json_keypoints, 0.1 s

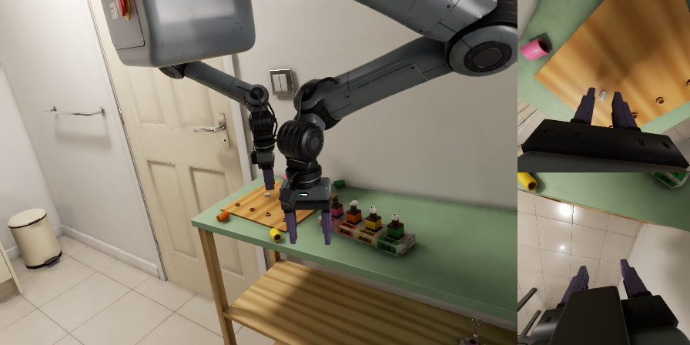R 150 -120 123, 0 0 -100, 71 -71 0, 60. L 314 323 55, 0 1 -100, -56 -83 -1, 32. Base. Camera -231 -683 538, 42 83 -36, 86 -50 -14
{"right": {"points": [150.5, -120.6, 242.9, 122.0, -92.1, 123.0, 178.6, -148.7, 122.8]}, "left": {"points": [314.1, 321.9, 175.3, 299.7, 300.9, 55.1, 328.9, 344.3, 55.4]}, "base": [0.0, 0.0, 0.000]}

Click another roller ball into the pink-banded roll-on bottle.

{"left": {"points": [314.1, 322.0, 171.8, 299.6, 301.0, 51.6, 328.9, 344.3, 51.9]}, "base": [-0.1, 0.0, 0.000]}
